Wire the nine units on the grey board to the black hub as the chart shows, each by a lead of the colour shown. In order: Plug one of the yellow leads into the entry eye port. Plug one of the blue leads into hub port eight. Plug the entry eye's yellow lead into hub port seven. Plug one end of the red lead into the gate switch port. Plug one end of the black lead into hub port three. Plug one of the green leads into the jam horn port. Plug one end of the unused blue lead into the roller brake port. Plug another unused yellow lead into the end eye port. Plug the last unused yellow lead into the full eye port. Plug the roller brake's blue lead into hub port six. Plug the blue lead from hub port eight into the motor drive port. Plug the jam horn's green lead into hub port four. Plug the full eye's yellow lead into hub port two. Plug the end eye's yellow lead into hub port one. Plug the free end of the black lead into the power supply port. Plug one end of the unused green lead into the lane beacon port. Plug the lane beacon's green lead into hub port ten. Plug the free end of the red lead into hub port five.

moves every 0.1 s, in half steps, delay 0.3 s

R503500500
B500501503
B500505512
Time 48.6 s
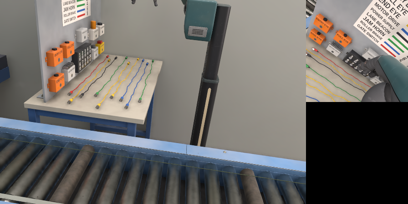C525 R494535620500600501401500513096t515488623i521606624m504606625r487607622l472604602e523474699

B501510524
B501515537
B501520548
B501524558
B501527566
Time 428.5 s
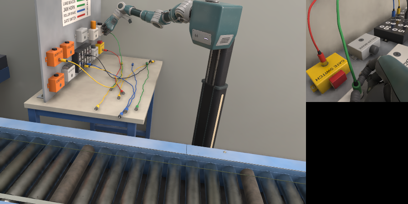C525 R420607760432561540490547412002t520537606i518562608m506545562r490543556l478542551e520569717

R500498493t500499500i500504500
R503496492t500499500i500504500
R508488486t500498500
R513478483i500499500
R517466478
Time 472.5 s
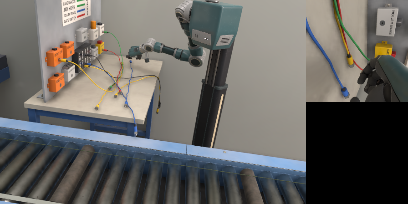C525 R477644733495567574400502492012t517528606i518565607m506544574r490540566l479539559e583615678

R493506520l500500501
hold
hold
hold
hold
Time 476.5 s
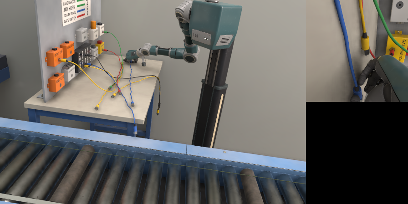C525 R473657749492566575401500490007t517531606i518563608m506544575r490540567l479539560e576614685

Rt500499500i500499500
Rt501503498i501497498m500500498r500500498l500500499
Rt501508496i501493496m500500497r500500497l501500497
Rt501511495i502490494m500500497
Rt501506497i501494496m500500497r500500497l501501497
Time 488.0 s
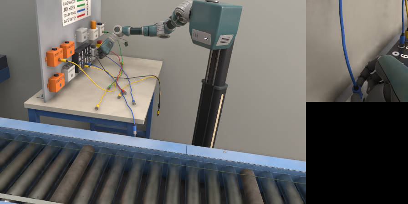C525 R418641722432566531494537407003t518534607i519559608m507545563r490543555l478542551e529585713

R488494496
R486494495
R485496496
R486494499
R486494502
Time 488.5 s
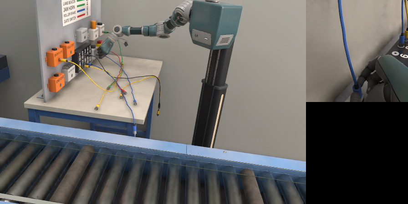C525 R418641722432566531494537407003t520535607i518560608m507545563r490543555l478542551e528585713

R487494500
Rt499527478
R487496497
hold
hold
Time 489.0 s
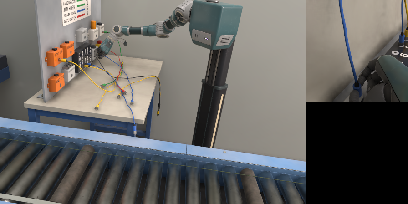C525 R417641722432566531494537407002t522536606i518561607m507545563r490543555l478542551e527585712

R487494500
hold
hold
R489492502
hold
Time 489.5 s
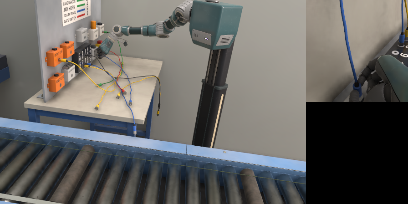C525 R417641722432566531494537407002t521537606i518561607m507545563r490543555l478542551e527585712

R484494501
R484494501
R483492502t501527478i507469478
hold
R488494499
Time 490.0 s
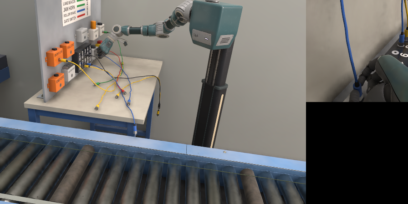C525 R417641722432566531494537407001t521537606i518562607m507545563r490543555l478542551e527585712

hold
hold
hold
hold
R495498496t500523483i506472481
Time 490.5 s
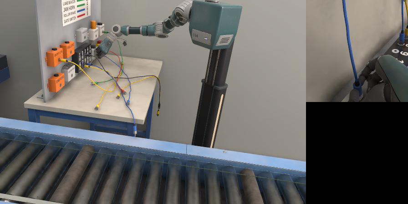C525 R416641722432566531494537407001t522538606i518562607m507545563r490543555l478542551e526585712

R499500492t499511494i502486494e497496500
R500502493t500499500i500500501
Ri500502500
R501498496t500499500i500503500
R504496495t500499500i500503500
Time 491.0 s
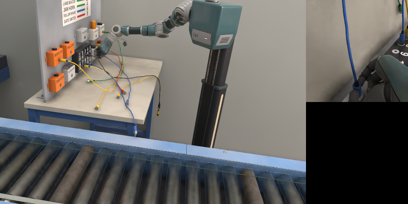C525 R416641722431566531494537407002t523536606i518560608m507545563r490543555l478542551e527584712

R509488492t500498500i500503500
R513476487t500498499i500501500
R519464482i500499500
R519456482t498497500i500499500m500499503r500498502l500499502
R514470488t497498501m500499507r500499503l500499503
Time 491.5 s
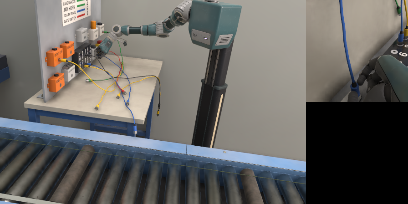C525 R417639721431566531494537407007t523533606i518565608m507545563r490543555l478542551e528584713

R505486494t496498501m500498507r500498507l501498506
Rt497499500m500500506l501499503
Rt498499500m500500505
Rr500500502l500500502
Rt499500500r500500502
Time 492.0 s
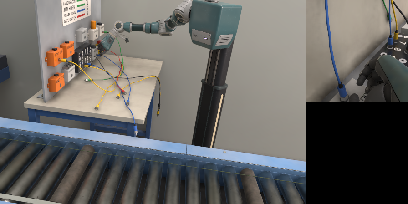C525 R419633718431566531494537407008t519530607i518564608m507543570r490540562l478540556e532582715

Rr500500502
Rr500500502l500500502
Rr500500502
hold
hold
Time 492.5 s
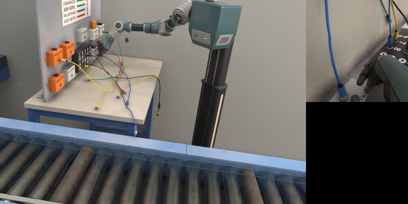C525 R419633718431566531494537407008t518530606i518564608m507543574r490540565l478540558e532582715

Rl501499501
hold
hold
hold
hold
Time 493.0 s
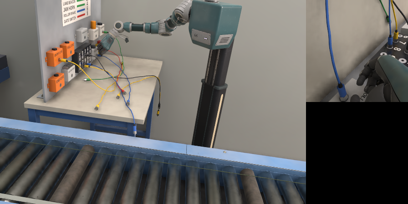C525 R419633718431566531494537407008t518530606i518564608m507543574r490540566l479539560e532582715

hold
hold
hold
hold
hold
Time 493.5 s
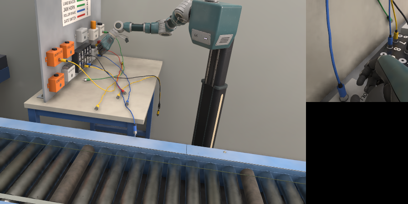C525 R419633718431566531494537407008t518530606i518564608m507543574r490540566l479539560e532582715

hold
hold
hold
hold
hold
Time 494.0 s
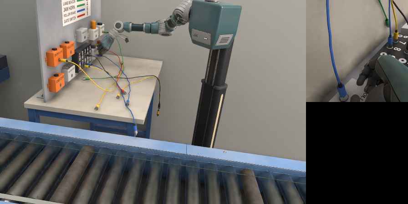C525 R419633718431566531494537407008t518530606i518564608m507543574r490540566l479539560e532582715

hold
hold
hold
hold
hold
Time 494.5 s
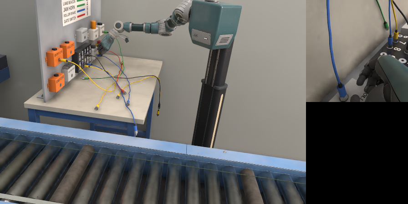C525 R419633718431566531494537407008t518530606i518564608m507543574r490540566l479539560e532582715

hold
hold
hold
hold
hold
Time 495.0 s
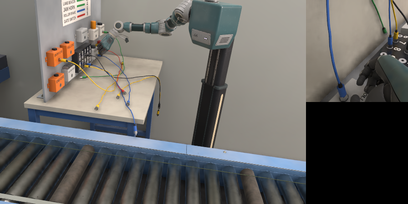C525 R419633718431566531494537407008t518530606i518564608m507543574r490540566l479539560e532582715

hold
hold
hold
hold
hold
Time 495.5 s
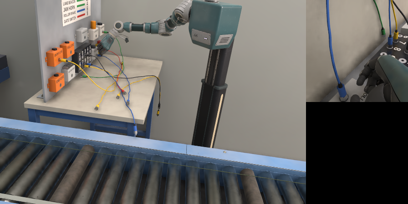C525 R419633718431566531494537407008t518530606i518564608m507543574r490540566l479539560e532582715

hold
hold
hold
hold
hold
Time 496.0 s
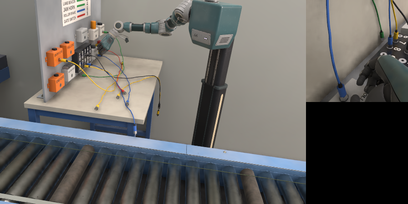C525 R419633718431566531494537407008t518530606i518564608m507543574r490540566l479539560e532582715

hold
hold
hold
hold
hold
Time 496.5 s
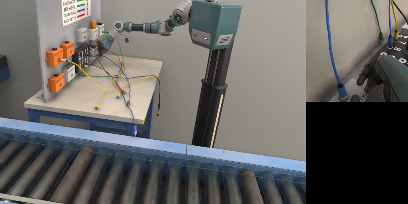C525 R419633718431566531494537407008t518530606i518564608m507543574r490540566l479539560e532582715

hold
R517486491498502499500t499497500i499503500
R532474481495506496500
R546464472486514492500t500498500
R551460466480520487500
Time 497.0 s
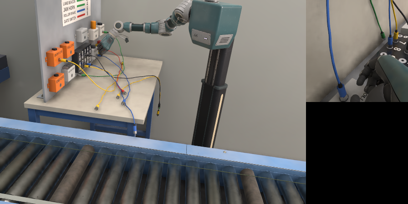C525 R420633718432566531493537407009t517530606i518564608m507543574r490540566l479539560e533582716

R553460460475524483500e534490511
R551464456473524482500e530506503
R549468452473524482500e526524492
R547472448475524483500
R541476443475524483500
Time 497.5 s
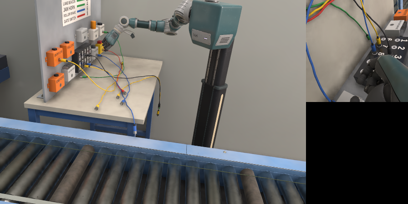C525 R433624709445579528481521404012t517528606i517567608m507543574r490540566l479539560e543581718

R535480438475526483500
R528484431475526483500
R523488427476526482500
R520492425476524482500
R517492422475526483500
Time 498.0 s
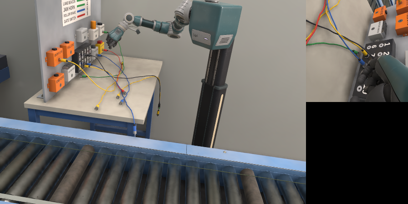C525 R444618694463591519462504408012t517528606i517567608m507543574r490540566l479539560e548585717

R516496419475526483500e492506497
R516496419476526482500
R515500418478526483500
R514500415477528485500
R516502414477528485500
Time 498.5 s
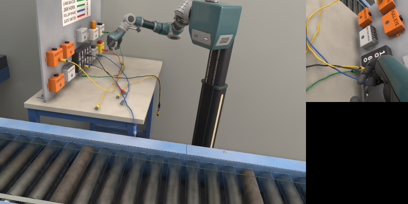C525 R449617673481598505442493419012t517528606i517567608m507543574r490540566l479539560e547586716

R516504414477528485500
R517508412478528483500
R521510410478528483500
R522512409477530485500
R523518407478530486500
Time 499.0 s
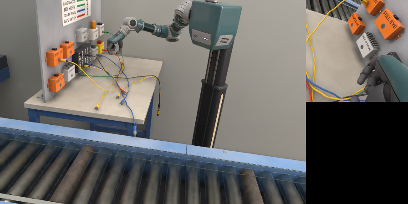C525 R453618651495599487422488438012t517528606i517567608m507543574r490540566l479539560e543591713

R525524408478530486500
R526530409478530486500
R525538411478530486500
R525544411480530487500
R524552415480530487500
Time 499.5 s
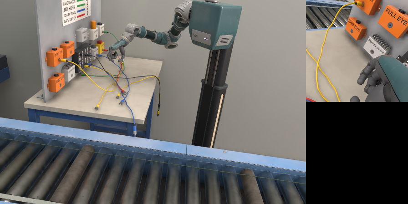C525 R459624626502595468408490463012t517528606i517567608m507543574r490540566l479539560e542603703

R525558418478530489500
R521566426478532489500
R518570433480530490500
R514564448488520493500
R511552466495508496500
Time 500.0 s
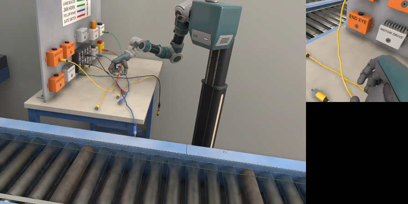C525 R465637604502586450400497491012t517528606i517567608m507543574r490540566l479539560e551620681

R505528484
hold
R501500498
hold
hold
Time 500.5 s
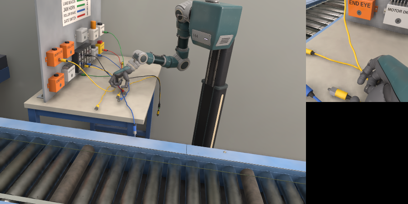C525 R467648596500583445400500500012t517528606i517567608m507543574r490540566l479539560e558625671

hold
hold
hold
hold
hold
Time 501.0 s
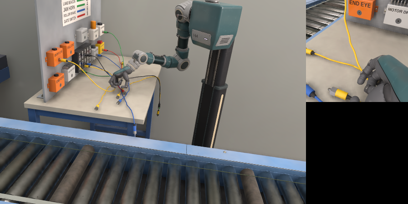C525 R467648596500583445400500500012t517528606i517567608m507543574r490540566l479539560e558625671

hold
hold
R501524468500508500500e495504486
R502546441500514500500e488508473
R502548448e491508476
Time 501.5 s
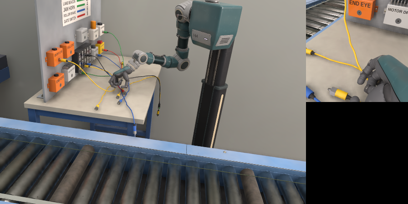C525 R467648596500583445400500500012t517528606i517567608m507543574r490540566l479539560e558625671

R501538478e498504489
R502522497e503500500
Re500498503
hold
Rt499499500
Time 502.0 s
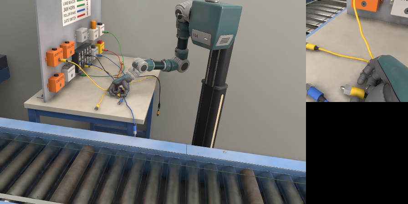C525 R466658587497583445400500506012t518528606i517567608m507543574r490540566l479539560e557626666

hold
hold
hold
hold
Rt499499501
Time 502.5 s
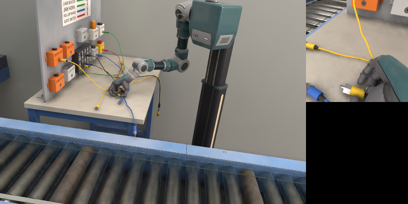C525 R466658587497583445400500506013t518527606i517567608m507543574r490540566l479539560e557626666

Rr499500500
Rt499502501i500497500
R504500501t500505500i501495500
R506498499i501495500
Ri501495500r501500500
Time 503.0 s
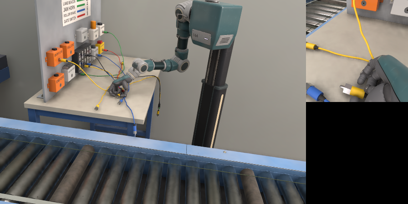C525 R466658588497583445400500506012t518527607i517566608m507543574r490540566l479539560e557626666

Ri500497500
Rt500502500i500501500
Rt499500500i500499500
R502500501t500503498i501494498m500500499r500500499l500501499
Rt500507496i501489495m500500497r500500497l500500497
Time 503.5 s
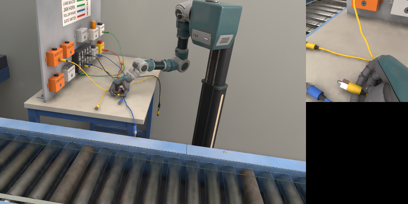C525 R467657587497583445400500506005t518532607i518561608m507543574r490540566l479539560e557626666

Rt501511494i502488493l501500497
Rt501510495i502491495m500500497r500500497l501500497
Rt500505499i500496500m500500497r500500497l501501497
Rt500504499i500497500m500500497
Rt499497503i499502504m500500505r499500504l500500504
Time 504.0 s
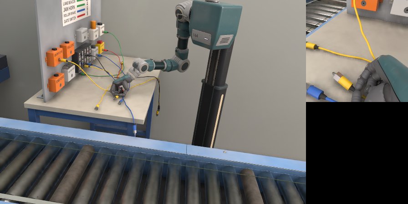C525 R467657588497583445400500506000t519539603i520551603m507543571r491540563l479539557e557626667

Rt499501503i500499503
Rt499494502i498512503m500500502r500500502l500500502
R501500498t499488502i497519501m499501501r500500501l500500501
R500502497t500486502i497521501
Rt500488500i498516500
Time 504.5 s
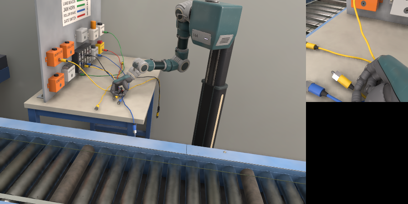C525 R467657588497583445400500506000t518538606i519552607m507543573r490540566l479539559e557626667

R501500496t500493499m500500501
Ri500498500
R501498498i501493501
R503494500t500501500i501493501
R503488500
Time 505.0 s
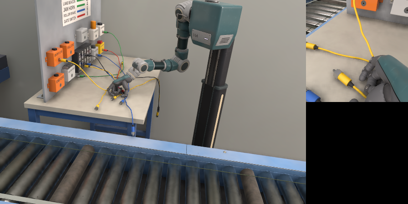C525 R466657588497583445400500506022t517522606i516574607m506544574r490540566l479539559e557626666

R502482501t500504500i500498500
R500480500t500504500
hold
Rt500502500
hold
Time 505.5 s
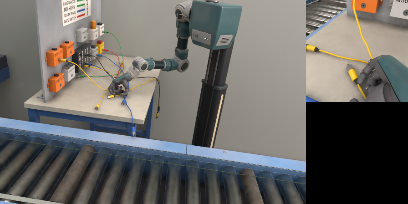C525 R466654588497583445400500506015t517525606i517567608m506544574r490540566l479539559e556626667

hold
hold
hold
hold
hold
